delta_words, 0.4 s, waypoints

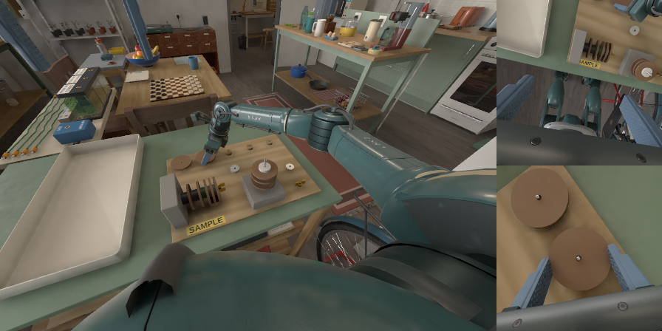R -162 453 486, -46 89 0, 2 1 100, 69. L -196 60 254, 0 100 0, 93 0 37, 110. Base. Head -22 46. Camera 483, 0 73 69, 100 0 0

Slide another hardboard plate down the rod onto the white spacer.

R right 8 up 54 near 6 ccw 7 close 6 B500500500 E500500
